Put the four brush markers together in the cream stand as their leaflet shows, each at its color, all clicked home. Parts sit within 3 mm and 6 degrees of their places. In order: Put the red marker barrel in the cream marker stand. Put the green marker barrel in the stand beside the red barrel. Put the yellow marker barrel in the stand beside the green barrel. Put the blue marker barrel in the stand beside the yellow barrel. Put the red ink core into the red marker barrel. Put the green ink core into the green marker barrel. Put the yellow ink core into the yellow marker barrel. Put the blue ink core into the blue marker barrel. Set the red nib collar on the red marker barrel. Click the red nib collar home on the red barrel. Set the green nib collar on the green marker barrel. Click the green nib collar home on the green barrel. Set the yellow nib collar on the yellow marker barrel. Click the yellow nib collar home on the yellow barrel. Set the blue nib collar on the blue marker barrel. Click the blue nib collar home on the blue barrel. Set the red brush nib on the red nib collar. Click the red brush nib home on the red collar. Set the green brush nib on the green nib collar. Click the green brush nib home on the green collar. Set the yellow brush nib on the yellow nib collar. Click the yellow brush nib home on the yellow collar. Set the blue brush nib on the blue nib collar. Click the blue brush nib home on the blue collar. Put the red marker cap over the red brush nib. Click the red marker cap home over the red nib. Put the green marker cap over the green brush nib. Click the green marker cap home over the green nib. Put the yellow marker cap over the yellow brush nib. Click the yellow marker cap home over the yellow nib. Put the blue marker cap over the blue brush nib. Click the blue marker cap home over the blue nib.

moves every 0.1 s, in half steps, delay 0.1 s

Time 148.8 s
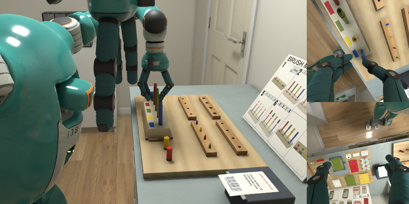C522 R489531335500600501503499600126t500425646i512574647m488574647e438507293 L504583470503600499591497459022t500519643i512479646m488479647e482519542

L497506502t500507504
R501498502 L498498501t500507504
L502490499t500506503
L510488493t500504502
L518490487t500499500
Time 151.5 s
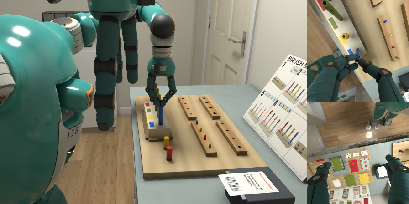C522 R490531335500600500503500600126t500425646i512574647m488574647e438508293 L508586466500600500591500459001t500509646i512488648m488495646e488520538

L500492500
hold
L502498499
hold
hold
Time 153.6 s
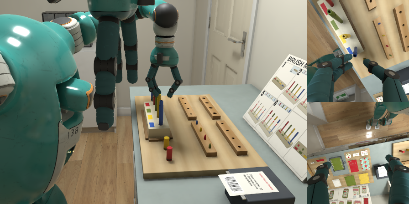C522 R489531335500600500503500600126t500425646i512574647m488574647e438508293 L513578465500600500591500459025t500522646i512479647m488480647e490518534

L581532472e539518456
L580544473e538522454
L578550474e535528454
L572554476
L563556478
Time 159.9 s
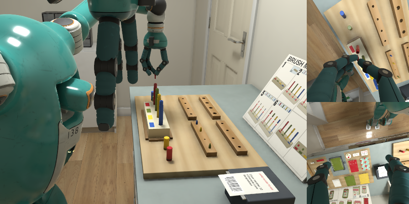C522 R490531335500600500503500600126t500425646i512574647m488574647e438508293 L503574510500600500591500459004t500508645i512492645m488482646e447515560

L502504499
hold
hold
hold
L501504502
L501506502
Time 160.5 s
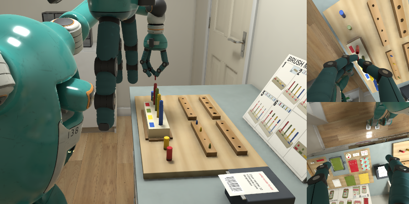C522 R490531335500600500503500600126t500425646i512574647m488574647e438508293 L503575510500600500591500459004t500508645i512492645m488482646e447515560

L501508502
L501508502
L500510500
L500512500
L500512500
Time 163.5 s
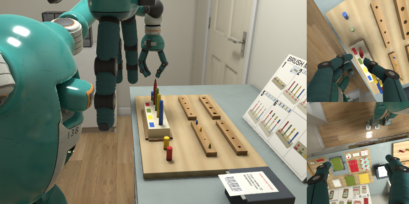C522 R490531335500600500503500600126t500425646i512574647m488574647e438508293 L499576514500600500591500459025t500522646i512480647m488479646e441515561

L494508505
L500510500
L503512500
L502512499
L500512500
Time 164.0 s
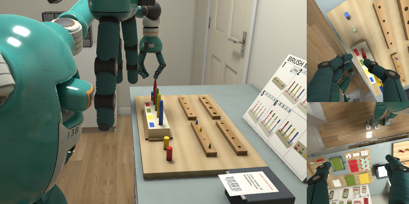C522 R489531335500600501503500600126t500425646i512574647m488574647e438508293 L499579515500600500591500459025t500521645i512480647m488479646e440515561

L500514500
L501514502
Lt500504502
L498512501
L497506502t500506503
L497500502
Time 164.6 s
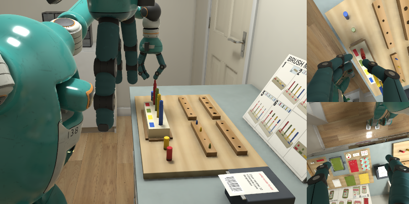C522 R489531335500600501503499600126t500425646i512574647m488574647e438508293 L499579515501600500591499459023t500519644i512480647m488479646e440515561

L498492501t500506503
L499486498t500505502
L507488492
L515492486t500499499
L521498484t500497499
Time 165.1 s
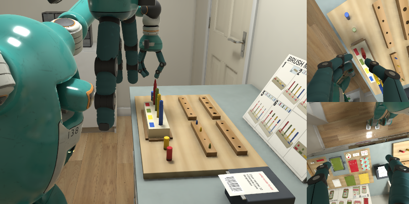C522 R489531335500600500503500600126t500425646i512574647m488574647e438508293 L499577514500600500591500459029t500525647i512480647m488479646e443515561

L521500484
L513502490t500498499
hold
L500500500
hold
L500502500t500496500i500504500m500504500
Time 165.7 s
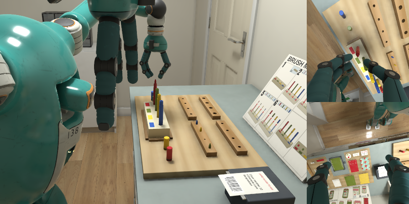C522 R489531335500600500503500600126t500425646i512574647m488574647e438508293 L503577511500600500591500459026t500522645i512480647m488479646e447516560

L502512499t500495500i500505500m500505500
L502520499i500505500
L502522499t500495500i500505500m500505500
L500518500t500495500i500505500m500505500
L500512500i500505500m500505500
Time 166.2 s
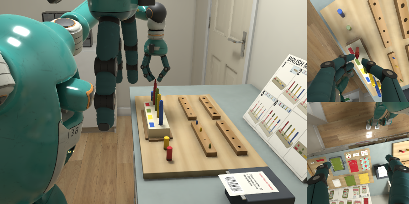C522 R490531335500600500503500600126t500425646i512574647m488574647e438508293 L503581511500600500591500459013t500515645i512486647m488485647e447516560

L500506500t500495500i500505500m500505500
Lt500495500i500505500m500505500
L500502500i500505500m500505500
Lt500495500i500506500m500505500
Lt500495500m500505500
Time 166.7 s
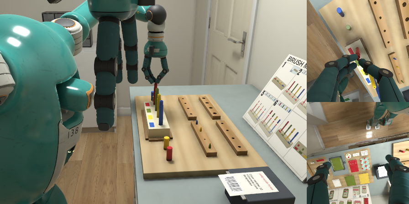C522 R490531335500600500503500600126t500425646i512574647m488574647e438508293 L503582511500600500591500459000t500509645i512492647m488492647e448516560

Lt500498499i500502499m500501499
L500500500t500497498i500504498m500501499
L500496500i500504497
L500490500t500495498i500507497m500503499
L500490500i500506498
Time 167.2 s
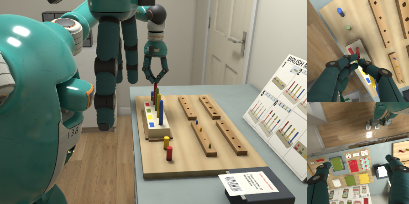C522 R490531335500600500503500600126t500425646i512574647m488574647e438508293 L503581511500600500591500459000t500508645i512493647m488494646e447516560

L500492500
hold
L502496499
hold
L500500500
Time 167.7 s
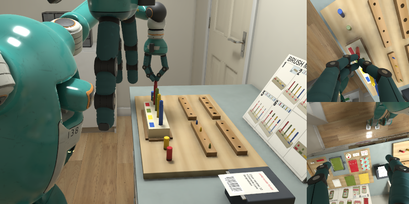C522 R490531335500600500503500600126t500425646i512574647m488574647e438508293 L503579511500600500591500459000t500508645i512493647m488496645e447516560

hold
hold
L500506500t500497499i500505498
L500512500t500499500i500502500
L500512500t500501500i500499500m500499500
L500508500t500502500i500498500m500497500
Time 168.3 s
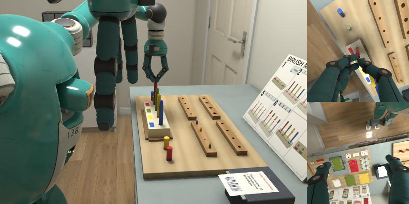C522 R490531335500600500503500600126t500425646i512574647m488574647e438508293 L503581511500600500591500459000t500508646i512492648m488496645e448516560

Lt500503499i500496499m500496500
Lt500504499i500495499m500495500
L500498500t500512500i500487500m500487501
L500496500i500489500m500487501
L500488500i500492500
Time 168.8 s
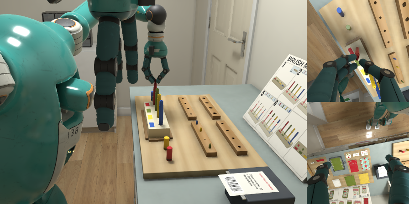C522 R490531335500600500503500600126t500425646i512574647m488574647e438508293 L503582511500600500591500459013t500516645i512484647m488488646e448516560

L500480500i500497500
L504468495
L509460486
L521468464e542494486
L534480442
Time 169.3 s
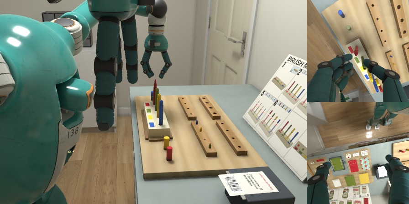C522 R489531335500600500503500600126t500425646i512574647m488574647e438508293 L504574509500600500591500459025t500522645i512479647m488480646e451515559

L545494426
L549506418
L549514418
L547520420
L547524420e579510446
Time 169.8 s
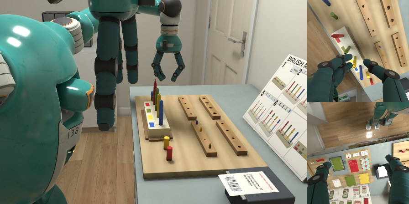C522 R490531335500600500503500600126t500425646i512574647m488574647e438508293 L517575489500600500591500459025t500522645i512479647m488480646e476518547

L547526420e574508439
L548526421
L547530422
L547534422
L547534422
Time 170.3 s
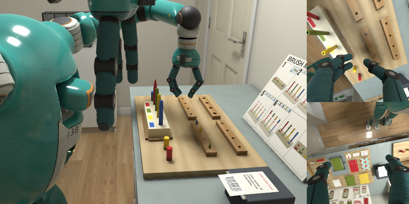C522 R490531335500600500503500600126t500425646i512574647m488574647e438507293 L529582467500600500591501459025t500522645i512479647m488480646e495522529

L545536424
L544538425
L543542430
L539542436
L530540450
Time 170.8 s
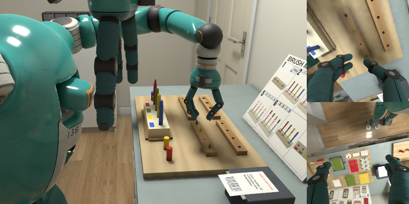C522 R490531335500600500503500600126t500425646i512574647m488574647e438507293 L541593447499600500591501459025t500522645i512479647m488480646e506529509

L521538464
L510536483e507512480
L504530495
L500518500
L498512501
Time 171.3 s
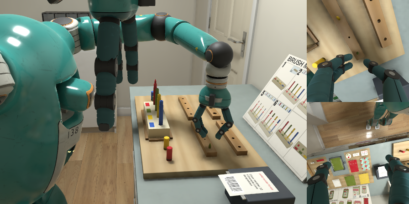C522 R490531335500600500503500600126t500425646i512574647m488574647e438508293 L545602440500600500591500459025t500522645i512479647m488480646e508533504

L500506500
L500502500
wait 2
L500500500
hold
L500504500t500496500i500505500m500503501
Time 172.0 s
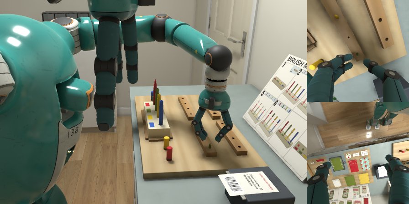C522 R490531335500600500503500600126t500425646i512574647m488574647e438508293 L545603440500600500591500459025t500522645i512479647m488480646e508534504

L500514500t500495500i500506500m500504501
L500526500t500495500m500504500
L500530500t500498499i500502499m500502499
L500528500t500495499i500504499m500504499
L500518500t500499500i500502500m500501500
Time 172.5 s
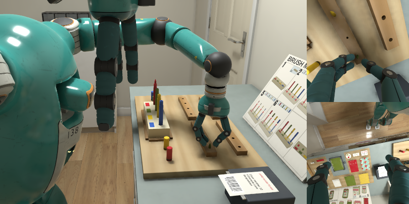C522 R490531335500600500503500600126t500425646i512574647m488574647e438508293 L545609440500600500591500459015t500516645i512485646m488484646e508537503

L500510500t500496499i500504499m500503499
Lm500503499
Lt500501500i500499500m500500501
Lt500502501m500499501
hold
Lt500498501i500504499m500498500
Lt500497500i500504499
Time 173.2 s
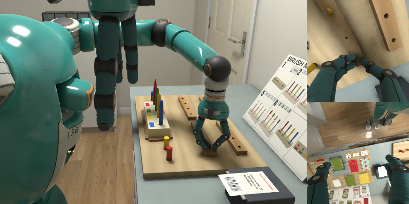C522 R490531335500600500503500600126t500425646i512574647m488574647e438508293 L545610440500600500591500459012t500515645i512487646m488486647e508537503

hold
Lt500496499i500504499m500498500
Lt500496499m500498500
Lt500496499i500503499m500498500
Lt500496499i500503499
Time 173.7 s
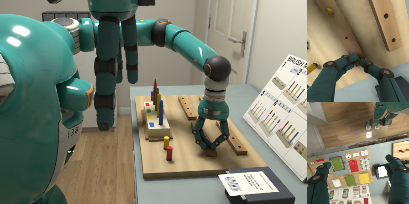C522 R490531335500600500503500600126t500425646i512574647m488574647e438508293 L545610440500600500591500459005t500510645i512492645m488483647e508537503

Li500504498
Lt500497499
hold
hold
L500494500
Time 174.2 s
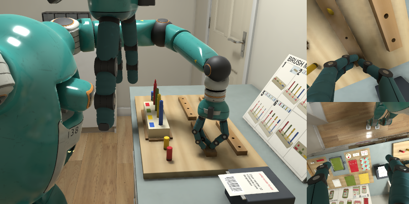C522 R490531335500600500503500600126t500425646i512574647m488574647e438508293 L545610440500600500591500459004t500508644i512493644m488482647e508537503

L500484500
L498470501
L496458505
L486450521
L473446538
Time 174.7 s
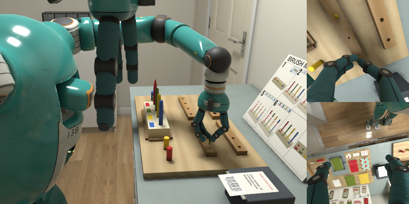C522 R490531335500600501503499600126t500425646i512574647m488574647e438508293 L544602442500600500591500459004t500508644i512493644m488482647e507533506

L460444553
L452446563
L449448568
L449450568
L449452568
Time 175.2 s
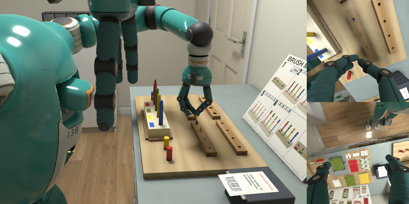C522 R490531335500600501503499600126t500425646i512574647m488574647e438508293 L532587459501600500591499459004t500508644i512493644m488482647e498524525

L447454570
L447456572
L445458574
L445460574e427474560
L447464572e422472556
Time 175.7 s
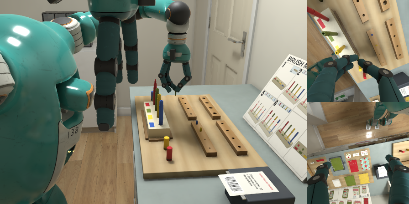C522 R490531335500600501503499600126t500425646i512574647m488574647e438508293 L517575478501600500591499459004t500508644i512493644m488482647e480517544

L447468570e420480550
L451476564
L461488554
L468504541
L484518522
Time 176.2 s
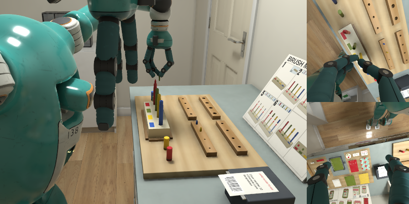C522 R489531335500600501503499600126t500425646i512574647m488574647e438508293 L505571494500600500591500459004t500508644i512493644m488482647e461514555

L496524508
L500520500
L502512499
L502506499
L500504500
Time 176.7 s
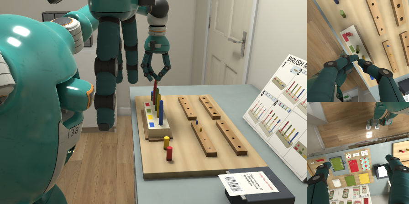C522 R490531335500600500503500600126t500425646i512574647m488574647e438508293 L504575495500600500591500459004t500508644i512493644m488482647e461515555

hold
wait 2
L501502502
L502506503
L502510506
L501510504
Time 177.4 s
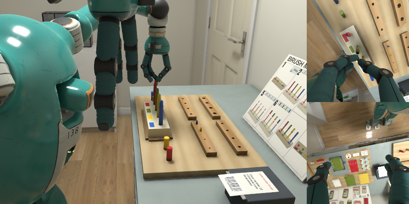C522 R490531335500600500503500600126t500425646i512574647m488574647e438508293 L505576496500600500591500459004t500508644i512493644m488482647e460516556

L500510500
L500512500
L500512500
L500512500
L500512500
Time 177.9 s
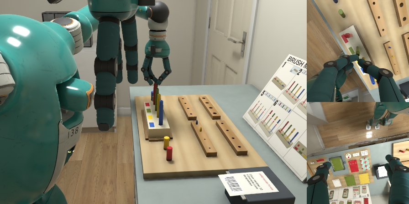C522 R490531335500600500503500600126t500425646i512574647m488574647e438508293 L505579496500600500591500459004t500508644i512493644m488482647e461516556

L500512503
L498510504
L498508501
L500504500
hold
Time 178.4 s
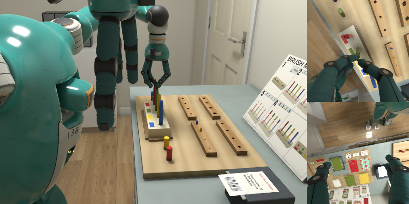C522 R490531335500600500503500600126t500425646i512574647m488574647e438508293 L504582497500600500591500459004t500508644i512493644m488482647e460517556

hold
hold
hold
hold
Lt500499500i500501500
